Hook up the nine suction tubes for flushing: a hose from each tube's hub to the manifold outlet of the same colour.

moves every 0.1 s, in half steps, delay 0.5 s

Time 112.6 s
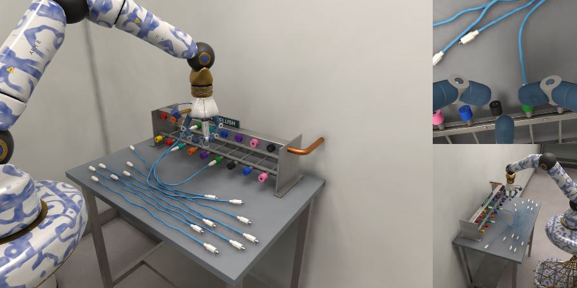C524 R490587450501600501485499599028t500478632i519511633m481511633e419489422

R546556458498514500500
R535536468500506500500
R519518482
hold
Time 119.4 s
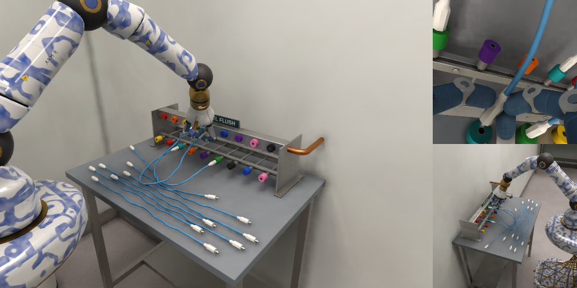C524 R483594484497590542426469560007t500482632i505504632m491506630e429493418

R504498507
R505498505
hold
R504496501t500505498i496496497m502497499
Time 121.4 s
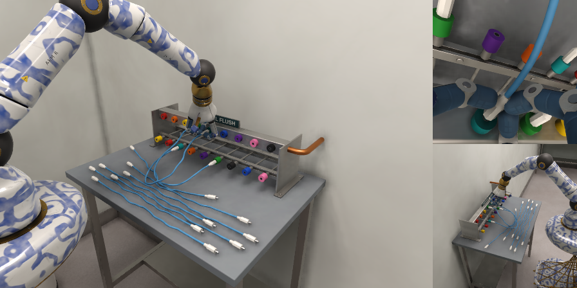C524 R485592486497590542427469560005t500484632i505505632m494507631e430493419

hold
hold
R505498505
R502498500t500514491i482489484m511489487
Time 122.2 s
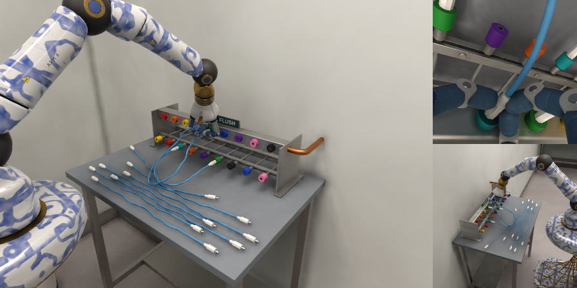C524 R487591487497590543427469561005t500484632i506504632m495507631e431495420

Rt500509496i491493493m506493494
Rt500508496i492493493
Rm506494494
Rt500505497i498496495m502496496
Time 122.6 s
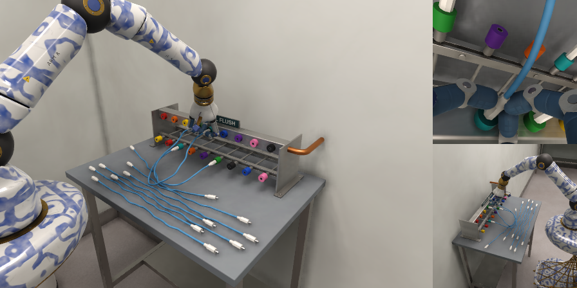C524 R486591487497590543427469560005t500484632i504505632m494507632e430494419

R497500495t500499499i508502499m494500499
R496498493t500494500i514506500m489503500
R494498492t500494501i515506501m489504501
R494496492t500495501i511505502m491504502
R494494492t500498500i505502501m496502501
R486484482m499500500
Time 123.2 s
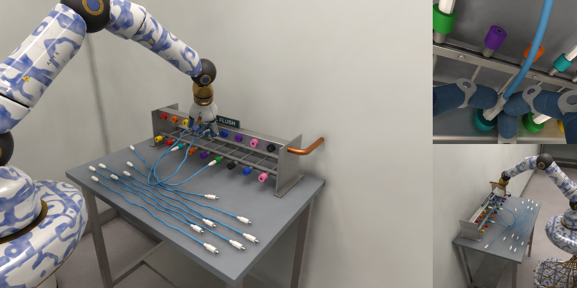C524 R486591486497590543426469560006t500484632i504505632m492507632e430494419

R477476469500502502500
R475474459497514505500
R479480453494526509500m501500500
R483490452493532511500
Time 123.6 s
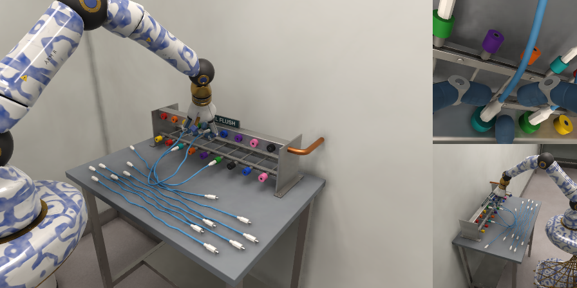C524 R485591485497590543426469560028t500478633i519511633m481511633e429492418

R489500452491532510500
R499510454489532510500e481492501
R504518458489534510500e489500510
R509526463489534510500
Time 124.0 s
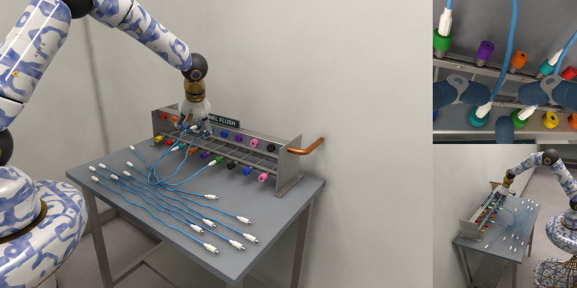C524 R480586477498591542432468566029t500477632i519511633m480511632e425487414

R513528464487532509500
R515530467487532509500
R514532468488532507500
R516532469486532507500
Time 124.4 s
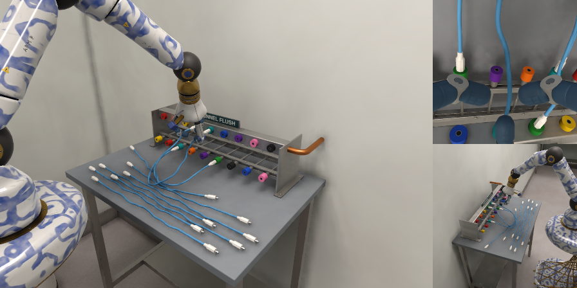C524 R479587467501593537453468582028t500477632i519511633m481511632e420482411

R517532467486532507500
R517532467484532506500
R516532469484532506500
R516530469484532506500
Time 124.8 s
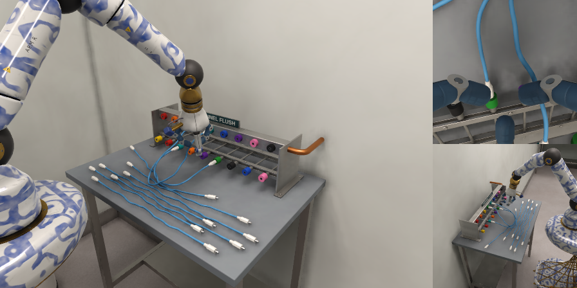C524 R481593459502596528477473594028t500477632i519511633m481511632e420484414

R519530466483532504500
R518532463483530504500e506536534
R519532464484528504500
R520532462489520503500
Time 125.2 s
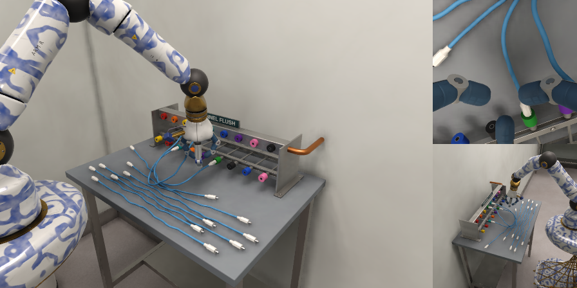C524 R485600452503599517502483599028t500477632i519511633m481511632e422488419

R520528462494510500500
R510516476
R502506492
hold
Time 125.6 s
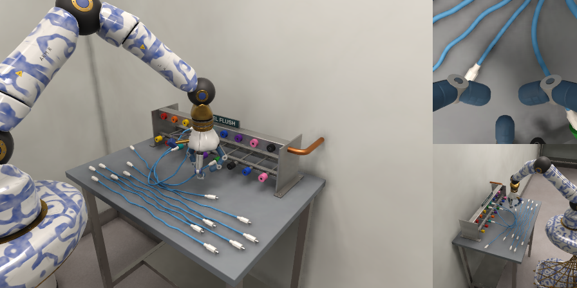C524 R489607444501600504525496597028t500477632i519511633m481511632e424495426

hold
R500512500500498500500
R500528502500498502500
R501538502500498502500
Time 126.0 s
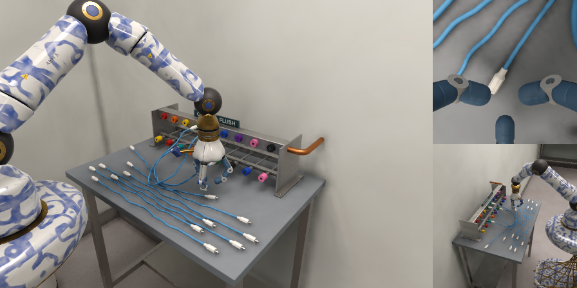C524 R492612438501600500532500595028t500477632i519511633m481511632e428500428

R500538500
R500530500502498500500
R500522502
R502512509
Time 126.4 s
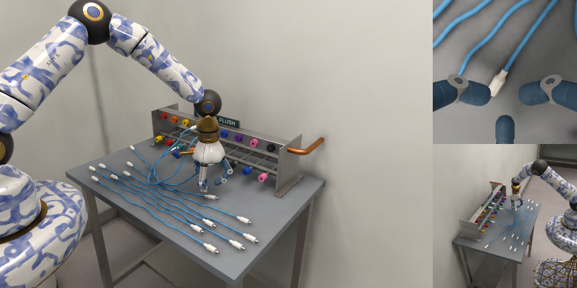C524 R492614438501600500531500595028t500477632i519511633m481511632e428501428

R504504516
R505500520
R505500520
R505504520t500501500
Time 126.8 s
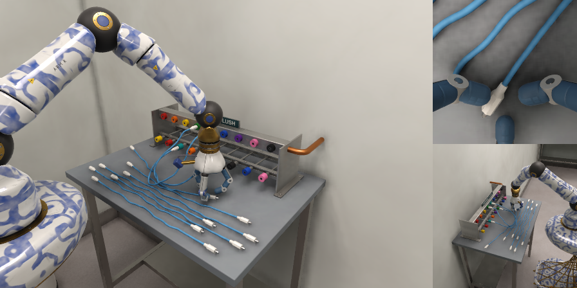C524 R492622438499600500530500595028t500477632i519511633m481511632e432505429

R506506518
R503506511
R500504500
Ri499501500
